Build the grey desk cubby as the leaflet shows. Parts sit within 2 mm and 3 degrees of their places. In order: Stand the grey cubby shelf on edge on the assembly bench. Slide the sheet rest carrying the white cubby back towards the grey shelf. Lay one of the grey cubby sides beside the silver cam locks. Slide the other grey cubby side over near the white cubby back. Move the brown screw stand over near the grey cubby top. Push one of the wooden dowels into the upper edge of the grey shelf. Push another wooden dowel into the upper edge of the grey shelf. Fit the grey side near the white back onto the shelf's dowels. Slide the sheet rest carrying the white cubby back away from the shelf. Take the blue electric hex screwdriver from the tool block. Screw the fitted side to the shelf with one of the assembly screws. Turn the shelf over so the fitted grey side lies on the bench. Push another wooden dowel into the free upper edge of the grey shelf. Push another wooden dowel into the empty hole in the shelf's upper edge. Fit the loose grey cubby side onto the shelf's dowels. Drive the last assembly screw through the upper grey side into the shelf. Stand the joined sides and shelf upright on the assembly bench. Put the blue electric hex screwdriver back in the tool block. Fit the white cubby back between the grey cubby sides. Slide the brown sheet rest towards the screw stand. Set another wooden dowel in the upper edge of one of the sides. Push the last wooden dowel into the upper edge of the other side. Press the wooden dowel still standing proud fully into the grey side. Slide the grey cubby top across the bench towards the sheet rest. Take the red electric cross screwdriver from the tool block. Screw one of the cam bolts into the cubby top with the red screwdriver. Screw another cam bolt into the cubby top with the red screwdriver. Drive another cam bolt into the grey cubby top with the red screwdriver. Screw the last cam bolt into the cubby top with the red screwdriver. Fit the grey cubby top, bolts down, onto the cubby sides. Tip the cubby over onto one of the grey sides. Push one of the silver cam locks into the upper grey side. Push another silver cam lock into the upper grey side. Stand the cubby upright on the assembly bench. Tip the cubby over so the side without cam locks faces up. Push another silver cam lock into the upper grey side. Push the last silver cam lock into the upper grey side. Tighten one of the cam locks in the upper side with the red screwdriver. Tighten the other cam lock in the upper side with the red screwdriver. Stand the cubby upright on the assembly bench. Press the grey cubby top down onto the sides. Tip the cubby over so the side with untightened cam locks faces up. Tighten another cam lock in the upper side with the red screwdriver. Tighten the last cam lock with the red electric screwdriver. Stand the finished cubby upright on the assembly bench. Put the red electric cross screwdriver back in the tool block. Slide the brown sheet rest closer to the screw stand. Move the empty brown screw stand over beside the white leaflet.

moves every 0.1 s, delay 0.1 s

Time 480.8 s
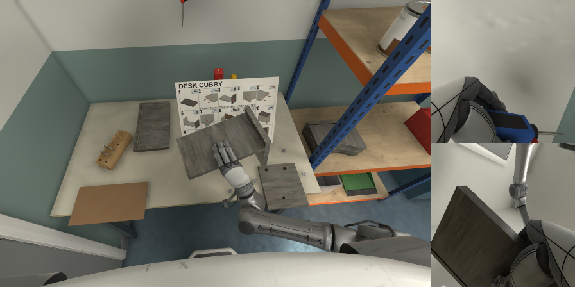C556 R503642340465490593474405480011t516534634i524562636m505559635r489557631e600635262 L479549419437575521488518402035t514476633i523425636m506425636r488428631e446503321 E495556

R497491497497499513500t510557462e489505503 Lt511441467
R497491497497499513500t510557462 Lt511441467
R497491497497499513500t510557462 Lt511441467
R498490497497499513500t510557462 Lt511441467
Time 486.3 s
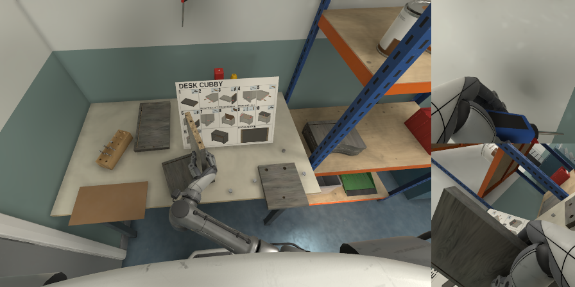C556 R485659345470503595595497530011t516533634i526561635m507561635r488560632e551646251 L479548419437575521488518402035t514476633i524425636m506425636r488428631e447503321 E495556

Lt511441467
Lt511441467
Lt511441467
Lt511441467
R500497499 Lt511441467
Lt511441467
Lt511441467
Lt511441467
Lt511441467
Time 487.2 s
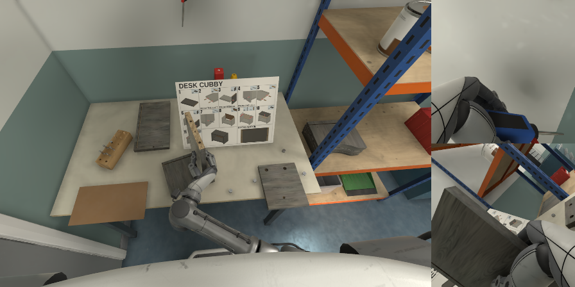C556 R485659345470503595595497530011t516533634i526560635m507561635r488560632e551646250 L479548419437575521488518402035t514476633i524425636m506425636r488428631e447503321 E495556

Lt511441467
Lt511441467
R500499498500500500500t509547476i495476488m499490495r500492497 Lt511441467
Rt503515496i498493497m499497499r500498499 Lt511441467
Rt500499500i500501500m499500500r500501500 Lt511441467
Rm500501500 Lt511441467
Rt500500499r500501500 Lt511441467
Rt500500499i500500499m501501499 Lt511441467
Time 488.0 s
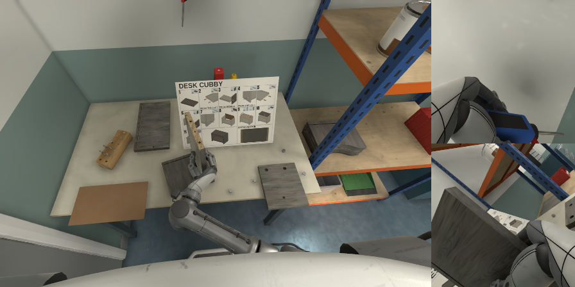C556 R485659345470503595595497530016t515530634i526563636m507562636r488562632e551646250 L479548419437575521488518402035t514476633i524425636m506425636r488428631e447503321 E495556

Rt500498499i500503499m500503499r500503500 Lt511441467
Rt499496500i500508500m500508500r500508499 Lt511441467
Rt499495500i499512500m499510500r500511499 Lt511441467
Rt499494501i499512501m499511501r500512499 Lt511441467
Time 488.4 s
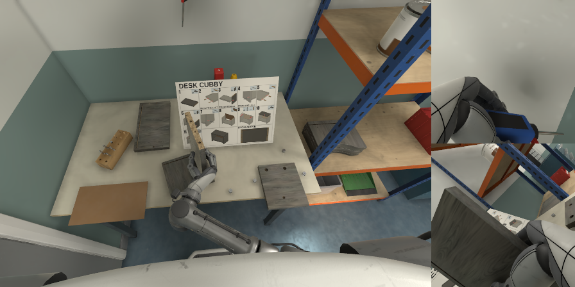C556 R485659345470504595595497530024t515528633i526568635m507568635r488567632e551646250 L479548419437575521488518402035t514476633i524425636m506425636r488428631e447503321 E495556

Rt499493500i500510500m499511500r500512500 Lt511441467
Rt499494500i500507500m500509500r500509500 Lt511441466
Lt511441466
Lt511441467
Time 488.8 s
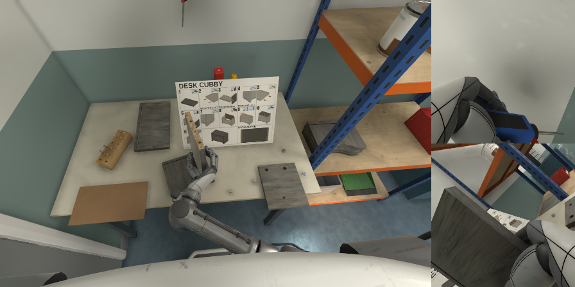C556 R485659345470504595595497530044t514520634i525580635m507581635r488581632e551646250 L479548419437575521488518402035t514476633i524425636m506425636r488428631e447503321 E495556

Lt511441467
Lt511441466
Lt511441466
Lt511441466
Lt511441466
R501499496 Lt511441466
R505500486 Lt511441466
R509501474 Lt511441466
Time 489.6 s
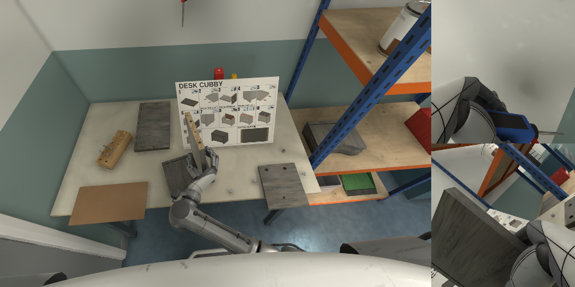C556 R485659344470504595595497530046t513519634i525581635m507582635r488582631e551646250 L479548419437575521488518402035t514476633i524425636m506425636r488428631e447503321 E495556

R512499463 Lt511441466
R513498457e517501473 Lt511441466
R512498457e517500474 Lt511441466
R511498461e515500476 Lt511441466
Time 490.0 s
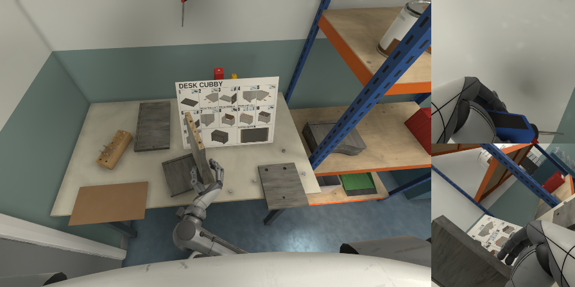C556 R490659329470504595595497530046t513519634i525581635m507582635r488582631e557647240 L479548419437575521488518402035t514476633i524425636m506425636r488428631e447503321 E495556

R510498467e513499479 Lt511441466
R508498473e510499484 Lt511441466
R504499484 Lt511441466
L500498498t511441466
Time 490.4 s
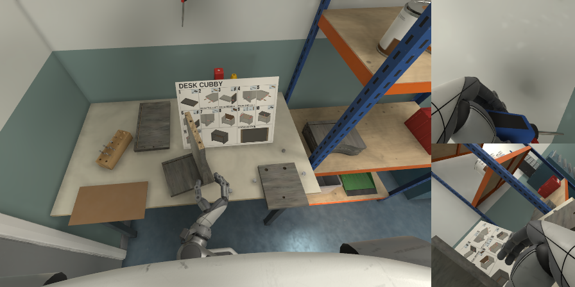C556 R494659317470504595595497530046t513519634i525581635m507582635r488582631e563646231 L479548419437575521488518402035t514476633i524425636m506425636r488428631e447503322 E495556

Lt511441466
Lt511441466
Lt511441466
Lt511441466
Rt500499501i500502501m500498500 Lt511441466
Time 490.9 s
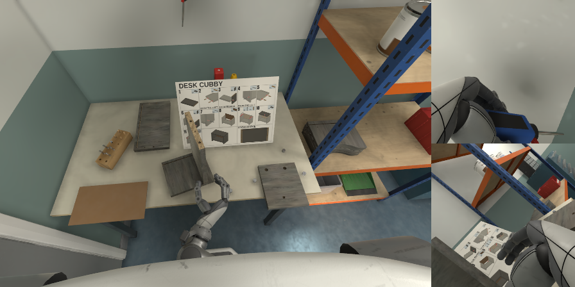C556 R494659316470504595595497530046t513519634i525581635m507582635r488582631e563646230 L479548419437575521488518402035t514476633i524425636m506425636r488428631e447503322 E495556

Rt499493502i498511502m499487494r500493497 Lt511441466
Rt497482501i495521501m499470474r500475484 Lt511441466
Rt496475499i494526498m500468460r500464463 Lt511441466
Rt497478498i494519497m502481456r500471450 Lt511441466
Rm502494472r501489461 Lt511441466
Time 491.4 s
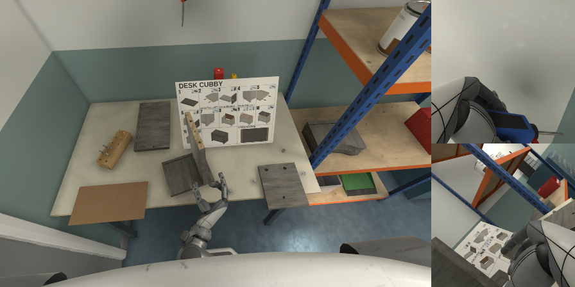C556 R494659316470504595595497530058t511503635i520602637m505553610r488556614e563646230 L479548419437575521488518402035t514476633i524425636m506425636r488428631e447503322 E495556

Ri498503499m500498489r501497481 Lt511441466
Rm500500495r501499493 Lt511441466
Rr500499495 Lt511441466
Lt511441466
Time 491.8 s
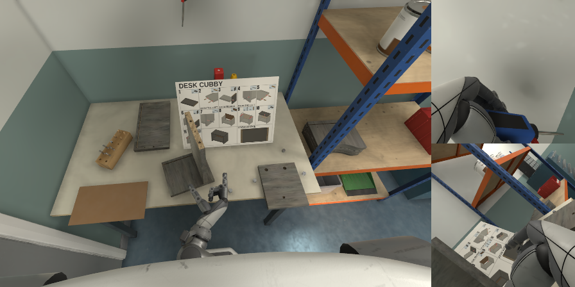C556 R494659316470504595595497530073t509490633i517612634m507546583r489543575e563646230 L479548419437575521488518402035t514476633i524425636m506425636r488428631e447503322 E495556

Lt512441466
Lt512441466
Lt512441466 B498508508
Lt512441466 B495521523
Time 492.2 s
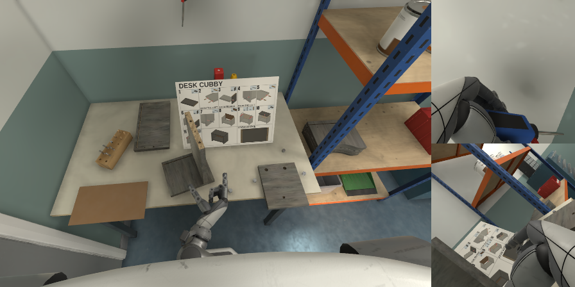C556 R494659316470504595595497530073t509490633i517612634m507547580r489543571e563646230 L479548419437575521488518402035t514476633i524425636m506425636r488428631e447503322 E495556

Lt512441466 B491537540
Lt512441466 B488549553
Lt512441466 B486556560
Lt512441466 B486555560
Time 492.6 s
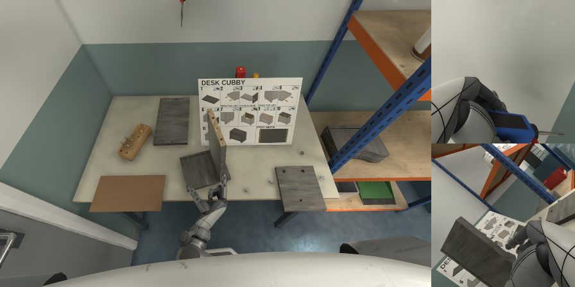C556 R492659316470504595595497530073t509490633i517612634m507547580r489543571e560646229 L478548418437575521488518402035t514476633i524425636m506425636r488428631e442502320 E495556

Lt512441466 B488548553
Lt512441466 B491535539
Lt512441466 B495519521
Lt512441466
